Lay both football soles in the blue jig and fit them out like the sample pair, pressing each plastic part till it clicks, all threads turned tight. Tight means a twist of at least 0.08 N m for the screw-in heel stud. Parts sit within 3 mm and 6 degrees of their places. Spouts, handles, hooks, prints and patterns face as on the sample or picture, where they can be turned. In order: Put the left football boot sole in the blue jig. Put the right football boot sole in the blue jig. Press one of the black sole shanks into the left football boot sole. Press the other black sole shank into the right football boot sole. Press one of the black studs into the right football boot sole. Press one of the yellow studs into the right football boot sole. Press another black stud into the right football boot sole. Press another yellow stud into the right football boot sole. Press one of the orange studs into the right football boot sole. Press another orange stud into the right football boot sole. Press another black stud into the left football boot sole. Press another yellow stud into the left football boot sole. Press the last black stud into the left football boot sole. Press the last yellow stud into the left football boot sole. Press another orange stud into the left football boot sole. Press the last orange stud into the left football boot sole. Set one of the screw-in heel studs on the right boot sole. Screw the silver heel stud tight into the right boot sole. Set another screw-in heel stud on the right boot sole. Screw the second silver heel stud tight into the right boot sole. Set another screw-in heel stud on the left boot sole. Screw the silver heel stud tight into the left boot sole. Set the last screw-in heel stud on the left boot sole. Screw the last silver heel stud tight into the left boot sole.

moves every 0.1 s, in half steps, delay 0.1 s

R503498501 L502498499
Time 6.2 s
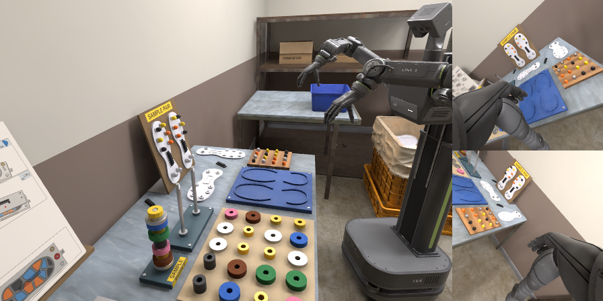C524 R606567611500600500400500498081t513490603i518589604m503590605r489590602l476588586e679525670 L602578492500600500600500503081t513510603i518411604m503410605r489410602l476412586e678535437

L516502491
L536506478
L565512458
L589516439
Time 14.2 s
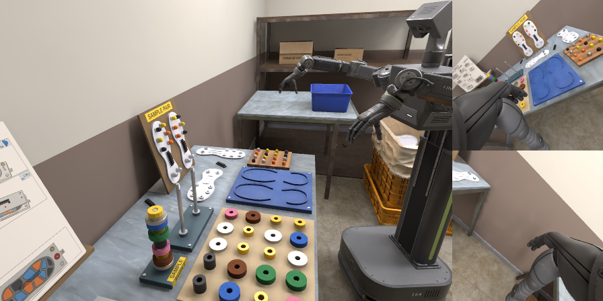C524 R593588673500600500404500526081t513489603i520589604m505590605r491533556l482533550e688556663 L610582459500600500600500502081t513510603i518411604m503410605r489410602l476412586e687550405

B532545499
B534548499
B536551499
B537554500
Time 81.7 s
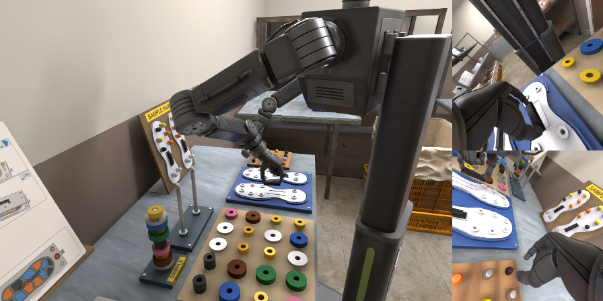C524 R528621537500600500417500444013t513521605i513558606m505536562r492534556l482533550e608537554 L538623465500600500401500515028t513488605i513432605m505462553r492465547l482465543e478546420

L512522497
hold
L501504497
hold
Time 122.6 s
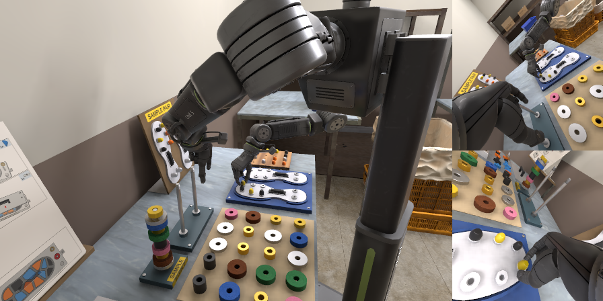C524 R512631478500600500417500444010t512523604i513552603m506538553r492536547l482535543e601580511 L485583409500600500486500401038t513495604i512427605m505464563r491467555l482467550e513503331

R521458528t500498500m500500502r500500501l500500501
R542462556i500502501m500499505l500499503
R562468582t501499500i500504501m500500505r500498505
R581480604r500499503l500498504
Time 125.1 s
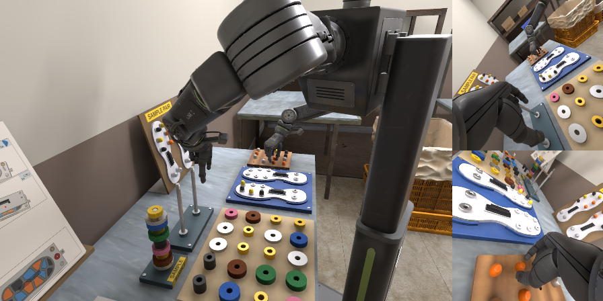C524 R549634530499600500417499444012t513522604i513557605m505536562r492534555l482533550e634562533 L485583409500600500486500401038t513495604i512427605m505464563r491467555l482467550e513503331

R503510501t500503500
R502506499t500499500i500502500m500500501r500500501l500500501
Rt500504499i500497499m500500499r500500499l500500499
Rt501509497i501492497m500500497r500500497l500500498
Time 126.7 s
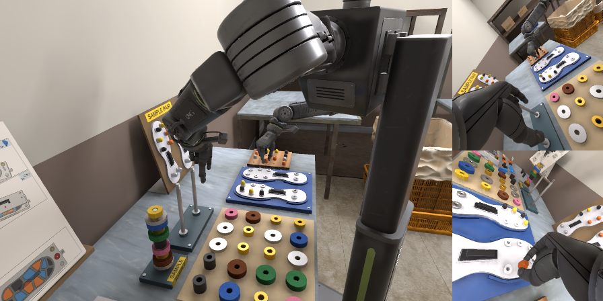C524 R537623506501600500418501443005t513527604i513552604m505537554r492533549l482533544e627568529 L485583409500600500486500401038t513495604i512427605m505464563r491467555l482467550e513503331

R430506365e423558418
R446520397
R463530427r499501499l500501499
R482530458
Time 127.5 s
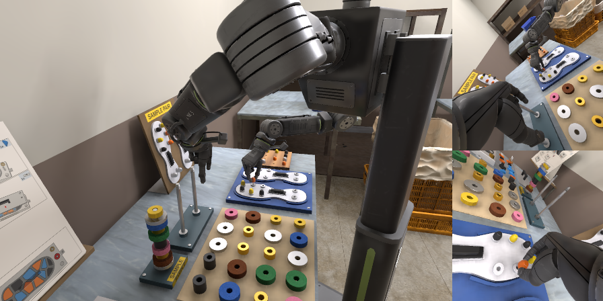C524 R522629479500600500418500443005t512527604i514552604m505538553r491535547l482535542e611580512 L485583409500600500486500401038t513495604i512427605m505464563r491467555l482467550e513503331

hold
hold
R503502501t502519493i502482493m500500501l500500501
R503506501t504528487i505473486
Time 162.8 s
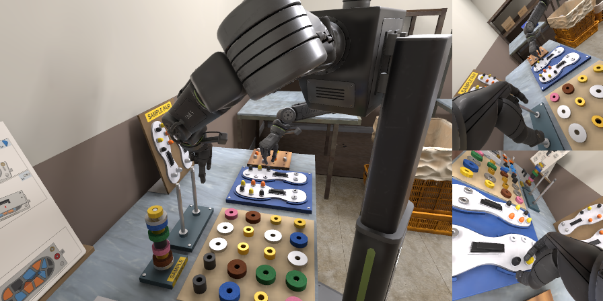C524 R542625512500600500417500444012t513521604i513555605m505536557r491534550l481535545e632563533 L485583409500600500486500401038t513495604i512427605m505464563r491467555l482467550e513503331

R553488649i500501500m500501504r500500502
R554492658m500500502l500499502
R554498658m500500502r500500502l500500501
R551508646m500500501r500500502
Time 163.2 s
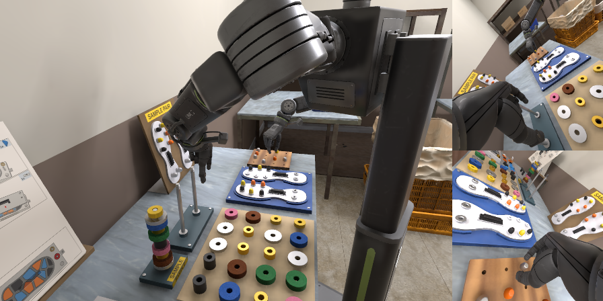C524 R550623535500600500417500443013t512521605i513557605m505536561r491534553l482533549e636555539 L485583409500600500486500401038t513495604i512427605m505464563r491467555l482467550e513503331

R545520627
R534536592
R523546558r500500501
R511540530
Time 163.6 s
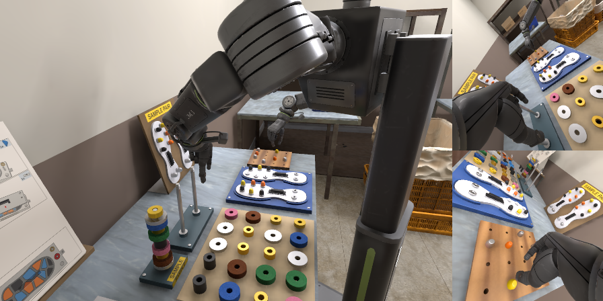C524 R557625556500600499417499444013t512521605i513557605m505536562r491534555l482533550e635553541 L485583409500600500486500401038t513495604i512427605m505464563r491467555l482467550e513503331

R505530511
hold
R502508499
hold
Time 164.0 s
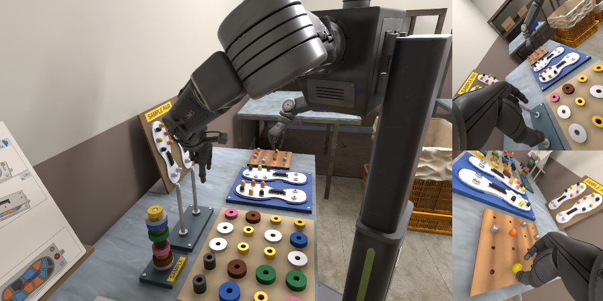C524 R558631560500600499417500444013t512521605i513557605m505536562r491534555l482533550e632556540 L485583409500600500486500401038t513495604i512427605m505464563r491467555l482467550e513503331

hold
hold
R502510499
R501518497502500499500t500502500i499498500
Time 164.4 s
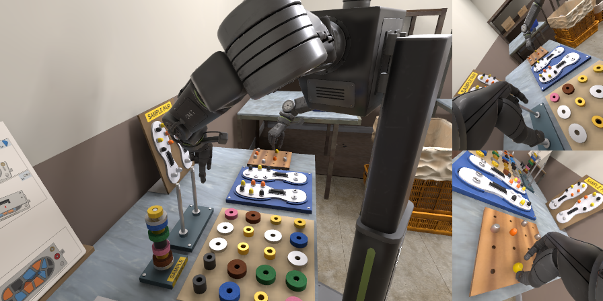C524 R558631560500600500417500444013t512521605i513557605m505536562r491534555l482533550e631556540 L485583409500600500486500401038t513495604i512427605m505464563r491467555l482467550e513503331

R501524497t500505499i500497499l501500500
R501522497t500503500i500499500
R502518499t500505500i500496500
R502512499i500498501
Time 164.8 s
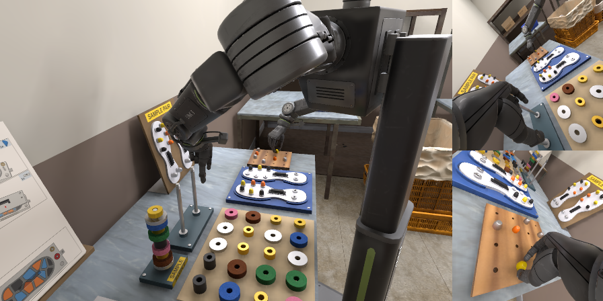C524 R558635560500600500417500444009t513525604i513555605m505536562r491534555l482533550e630557539 L485583409500600500486500401038t513495604i512427605m505464563r491467555l482467550e513503331

Ri500496500
Rt500504499i500498499
Rt501509497i501493497m500500499r500500498l500500499
Rt501514495i502489496m500500497l500500498
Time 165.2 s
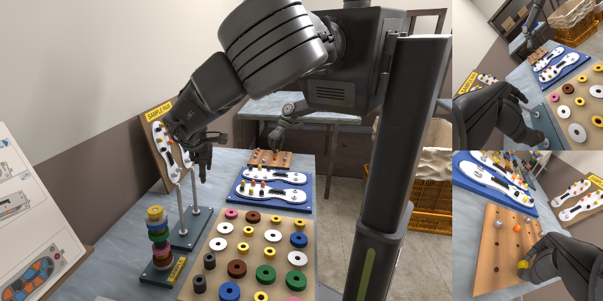C524 R558636560500600501417501444006t513526605i513553605m505536562r491534555l482533550e629558539 L485583409500600500486500401038t513495604i512427605m505464563r491467555l482467550e513503331

R502498499i502489497r500500497
R501488497m500500497l501500498
R497466493m500500497r500500498l501500498
R489444481r500500498
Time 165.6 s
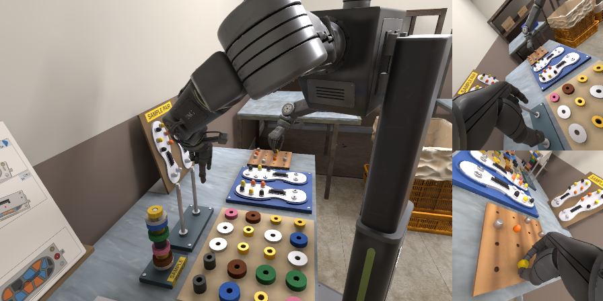C524 R558635560501600501417501444004t512528604i513552605m505536559r491534552l482533547e630558539 L485583409500600500486500401038t513495604i512427605m505464563r491467555l482467550e513503331

R469434450t502511497i501489496m500500497r500500498l500500498
R448436416
R425454384m500500497r500500498l500500498e490500502
R411472367
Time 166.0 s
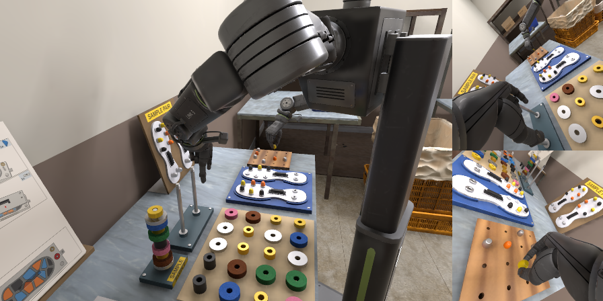C524 R552625552501600501417501444004t512528604i513552605m506536555r492534550l482533545e633555540 L485583409500600500486500401038t513495604i512427605m505464563r491467555l482467550e513503331

R403484355
R400490352t502512496m500501499r500501498l500501499
R401492349499500503500
R403494353
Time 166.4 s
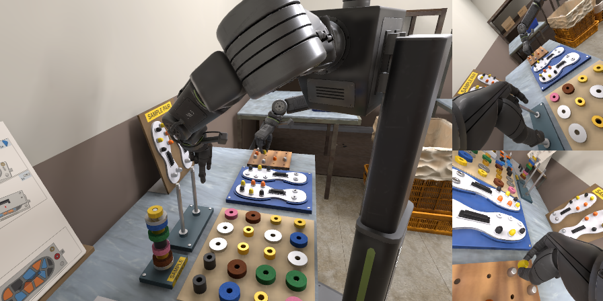C524 R537623529501600501417501444004t513528604i513552605m506537553r492534548l482534544e627559538 L485583409500600500486500401038t513495604i512427605m505464563r491467555l482467550e513503331

R410500360
R419510376
R438522403
R458532433
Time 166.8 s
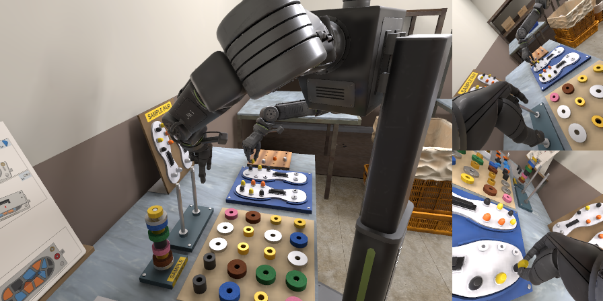C524 R523624507501600501417501444004t513528604i513552605m506537553r492535548l482534543e614568532 L485583409500600500486500401038t513495604i512427605m505464563r491467555l482467550e513503331

R477532462
R492526482
hold
R502506499
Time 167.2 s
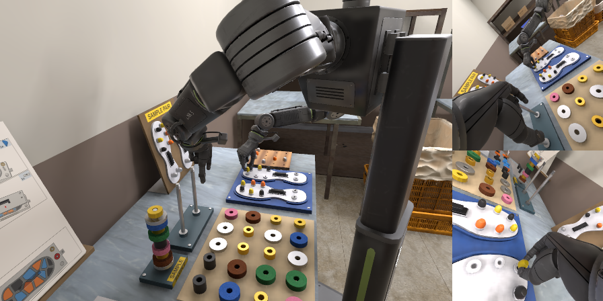C524 R518629501500600501417501444004t513528604i513552605m506537553r492535548l482534543e608572526 L485583409500600500486500401038t513495604i512427605m505464563r491467555l482467550e513503331

hold
hold
hold
R503500503t502515495i503486495r500501499l500501500
R502502504498500501500t503525489i505476489r500501500
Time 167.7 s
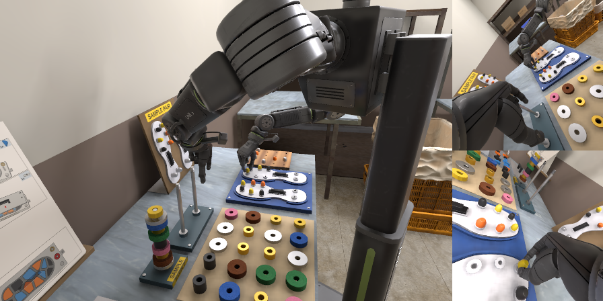C524 R518629501500600501417500444004t513528604i513552605m506537553r492535548l482534543e608572526 L485583409500600500486500401038t513495604i512427605m505464563r491467555l482467550e513503331

R502506504t504530485i506472485
R502508504t504530485i506470484r500501500
R503510501
R503512501
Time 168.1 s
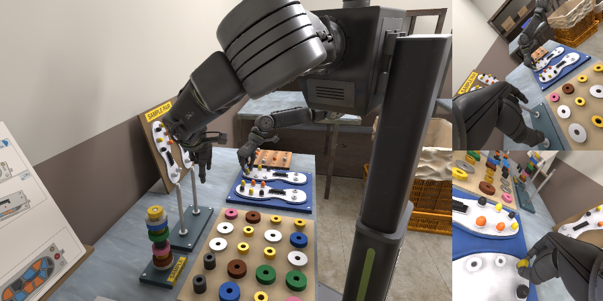C524 R518630501500600500417500444003t513529604i513552605m506537553r492536548l482535543e608572526 L485583409500600500486500401038t513495604i512427605m505464563r491467555l482467550e513503331

R504514498t503527487i505474487l500500499
R502516499t502519492i503481492m500501499r500500499
R503520501t503520492
R503526501t503523490i504478490
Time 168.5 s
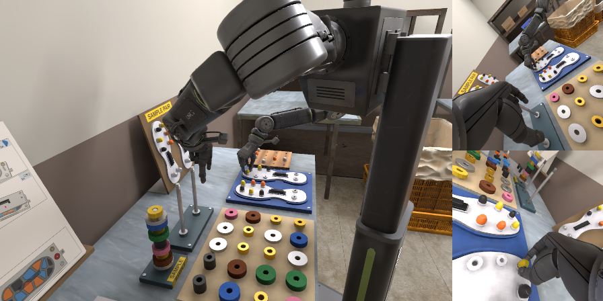C524 R518631501500600500417499444003t513528604i513551604m506538553r492536547l481535543e608572525 L485583409500600500486500401038t513495604i512427605m505464563r491467555l482467550e513503331

R504530500t504527488i505476488
R504532500t504530485i506473486
Rt504531484i505472485
Ri505473486
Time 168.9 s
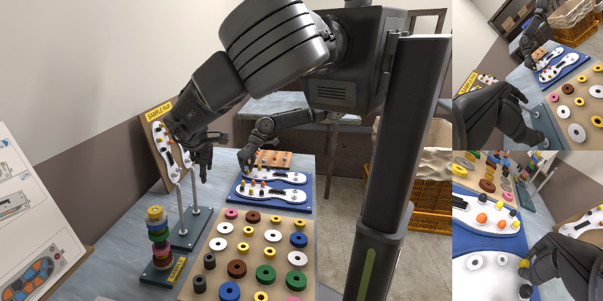C524 R518632501499600500417499444004t512528604i513550604m506538552r492536547l481535542e607572525 L485583408500600500486500401038t513495604i512427605m505464563r491467555l482467550e513503331

Rm500500501
hold
hold
R504516500t503524490i503480491
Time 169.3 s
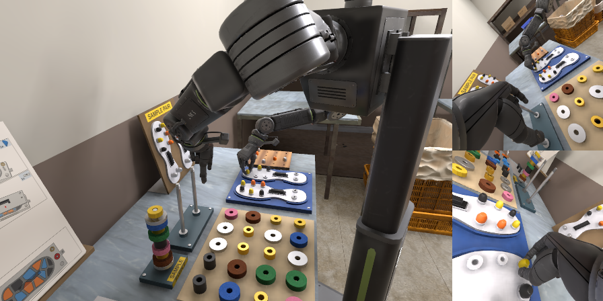C524 R518633501498600499417498444003t512528604i514549603m506538553r492536547l481535542e607573525 L485583408500600500486500401038t513495604i512427605m505464563r491467555l482467550e513503331

R504506500t501509498i501493498
R504504500t500499500i500501500
R504502500t500499500
R504496500t500498499i500502500
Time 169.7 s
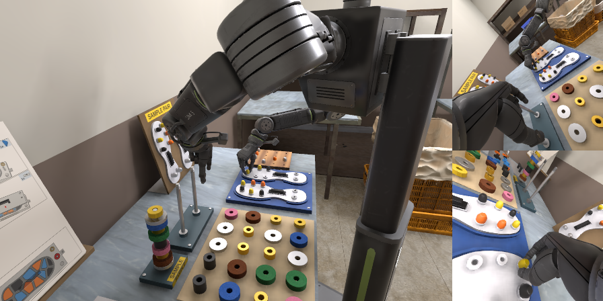C524 R518632501499600500417499444005t512526604i514549603m506538553r492536547l481535542e607573525 L485583409500600500486500401038t513495604i512427605m505464563r491467555l482467550e513503331

R504490500t500498500i499503501
R504482500i499504501
R505472502i500502500
R514464511
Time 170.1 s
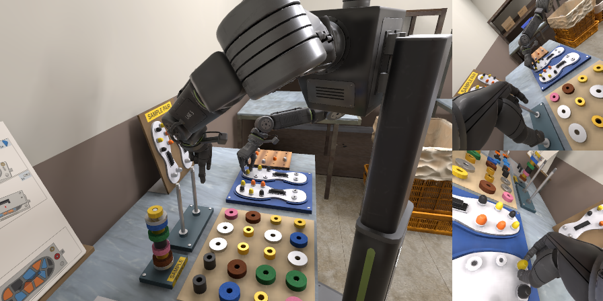C524 R518631501500600500417500444009t512524604i513553604m506538553r492536547l481535542e608572526 L485583409500600500486500401038t513495604i512427605m505464563r491467555l482467550e513503331

R525458526t500499500
R549460553t501497500i500502501m500499504r500499501l500499501
R571468578i499502501m500498506r500498505l501498504
R591480598i499503501m500499506r500499504l501497504
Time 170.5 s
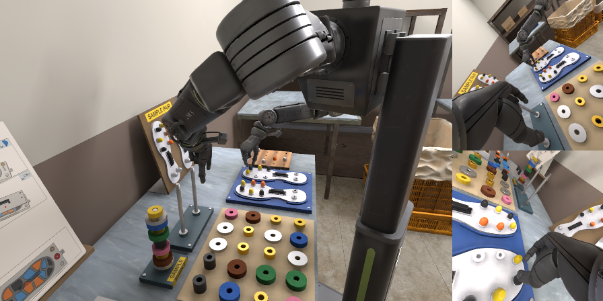C524 R522625506500600500417500444011t512522604i514554604m506537555r492535547l481535543e612570529 L485583409500600500486500401038t513495604i512427605m505464563r491467555l482467550e513503331

R601488611i499502501m500500505r500499506l501499505
R608494616m500500502
R606498617i500501500m500500502r500500504
R598510608t500500501m500500502r500500502l500500502
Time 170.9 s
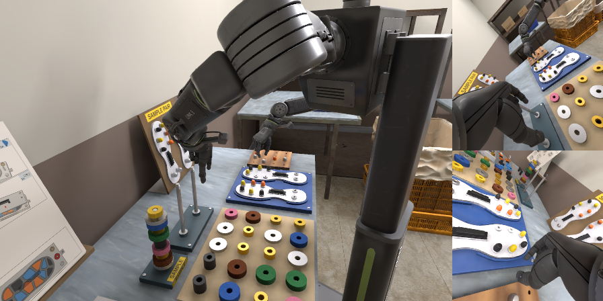C524 R538623524500600500417499444013t513521604i513557605m506537560r492534554l482533548e626561537 L485583409500600500486500401038t513495604i512427605m505464563r491467555l482467550e513503331

R585524594
R563538569
R541544543
R522540521
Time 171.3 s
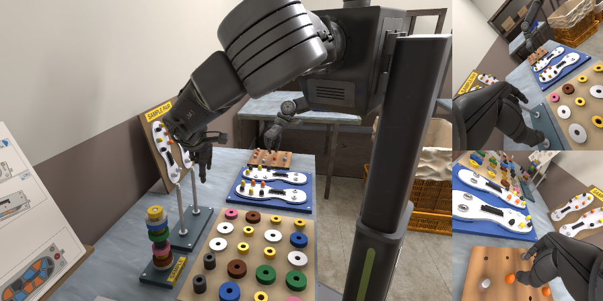C524 R551627538500600499417499444013t512521605i513557605m506537562r492534555l482533550e635555539 L485583409500600500486500401038t513495604i512427605m505464563r491467555l482467550e513503331

R510530509
hold
hold
hold
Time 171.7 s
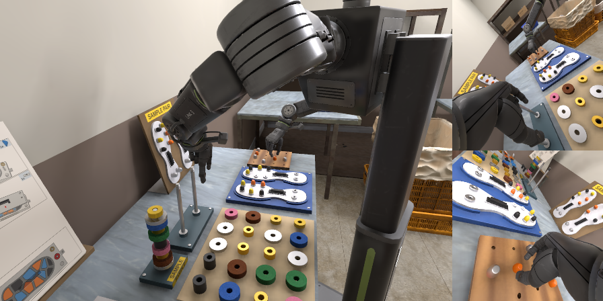C524 R552631540500600499417499444013t512521605i513558605m506537562r492534555l482533550e635556538 L485583409500600500486500401038t513495604i512427605m505464563r491467555l482467550e513503331

hold
hold
R502510499
R502518499t500502500i500499501
R503524497502500499500t500504499i500498500
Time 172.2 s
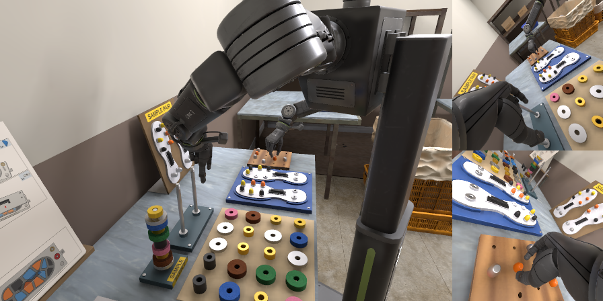C524 R552632540500600500417500444013t512521605i513558605m506537562r492534555l482533550e634556538 L485583409500600500486500401038t513495604i512427605m505464563r491467555l482467550e513503331

R501524497t501509498i501493499m500500498r500500499l500500499
R502518499t500505500i500496500m499500500r499500500l500500501
R502512499i500496500
Rt500499500i500499500m500500501l500500501
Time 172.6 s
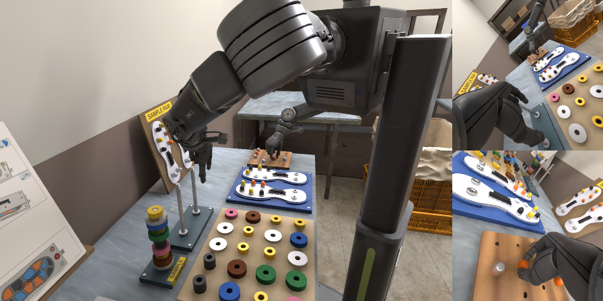C524 R552636540500600500417500444006t513527604i513554605m505537561r492534555l482533550e633558537 L485583409500600500486500401038t513495604i512427605m505464563r491467555l482467550e513503331

Rt501506498i501494498m500500499r500500499l500500498
Rt501511496i501490496m500500497r500500497l501500498
Ri501489496
R503498501t501512496i501489497m500500497l501500498
R502488499m500500497r500500498
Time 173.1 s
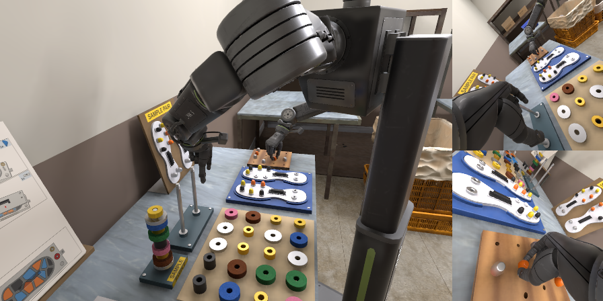C524 R552636540500600500417500444005t513527604i513552604m505537560r491534553l482533549e633558537 L485583409500600500486500401038t513495604i512427605m505464563r491467555l482467550e513503331

R499468494r500500498l501500498
R493448484m500500497r500500498l500500498
R476436456
R456436425i502489496m500500498r500500498l500500498
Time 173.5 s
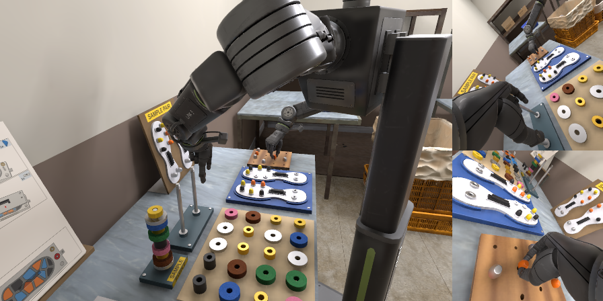C524 R552632539500600501417501444004t513528604i513552605m505537557r491534551l482533546e634557538 L485583409500600500486500401038t513495604i512427605m505464563r491467555l482467550e513503331

R439450396m500500498r500501498
R427466375
R420482363
R419490361m500501499r500501499l500501499
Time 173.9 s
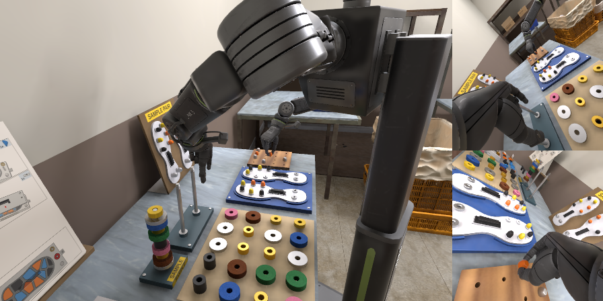C524 R544624525501600501418501443004t513528604i513552605m505537554r492534549l482533544e632558538 L485583409500600500486500401038t513495604i512427605m505464563r491467555l482467550e513503331

R422498368
R433508383
R450520411
R466532438r500501499l500501499
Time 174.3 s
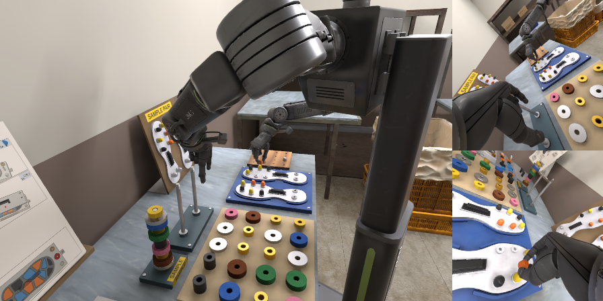C524 R531623504501600501417501444005t513528604i513552605m505538553r492535548l482534544e621568531 L485583409500600500486500401038t513495604i512427605m505464563r491467555l482467550e513503331

R483532466
R495524483
R500514496
hold
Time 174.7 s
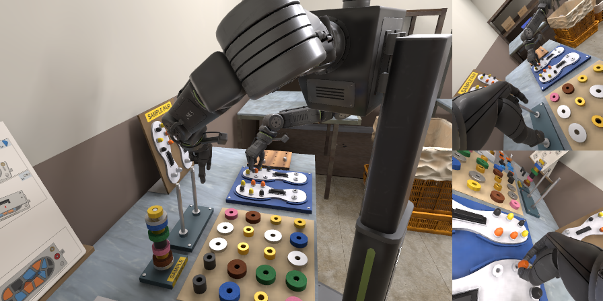C524 R526628496501600500417501444005t513528604i513552605m505538553r492536547l481535543e616572526 L485583409500600500486500401038t513495604i512427605m505464563r491467555l482467550e513503331

hold
hold
hold
R504502498499500503500t502520492i503481492l501500501
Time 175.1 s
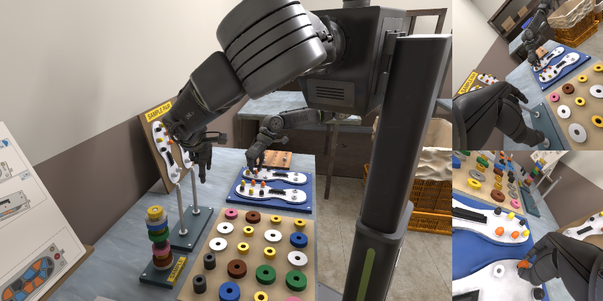C524 R526629496501600500417501444005t513528604i513552605m505538553r492536547l481535543e615572525 L485583409500600500486500401038t513495604i512427605m505464563r491467555l482467550e513503331

R504506498t504529486i506472486
R504508498t504530485i506472485
R504510498i506471484
R502512499l500500499
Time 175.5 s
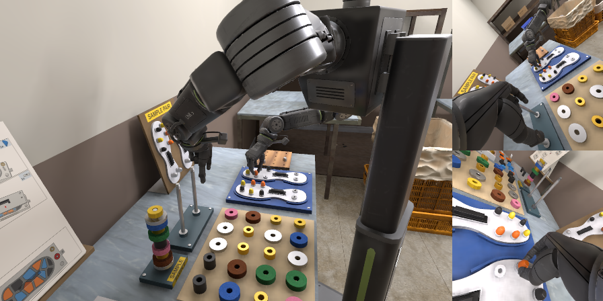C524 R526630496500600500417500443003t513529603i513552605m505538553r492536547l482535543e616573525 L485583409500600500486500401038t513495604i512427605m505464563r491467555l482467550e513503331

R502512499
R502514499
R503516501
R503522501
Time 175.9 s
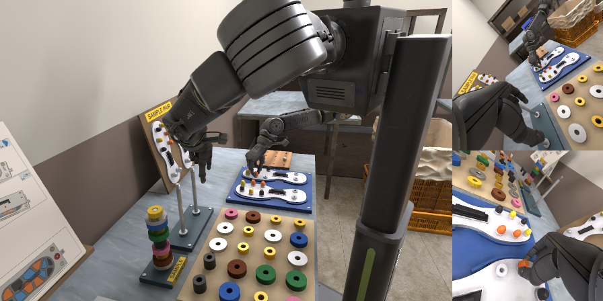C524 R526631495499600500417499444003t513528604i513551604m505538553r492536547l482535543e616573524 L485583409500600500486500401038t513495604i512427605m505464563r491467555l482467550e513503331

R503526501
R503532501
R504534500
hold
